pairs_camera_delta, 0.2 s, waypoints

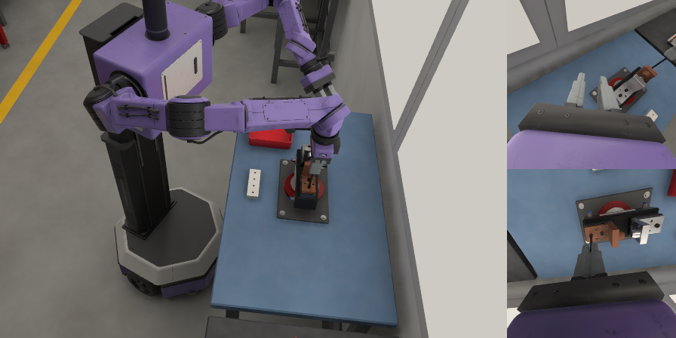R 169 -3 1214, -7 64 76, 5 -76 65, 4. L 245 -192 1363, 48 87 7, -76 46 -46, 26. Base. Camera 1980, 7 -64 -76

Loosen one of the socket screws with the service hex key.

R: position x=-1 y=+0 z=+1 rotation rx=+4.4 ry=-40.0 rz=-48.0 grip=-4 | L: position x=+0 y=+0 z=+0 | base forward=+0 left=+0 turn_left=+0.0
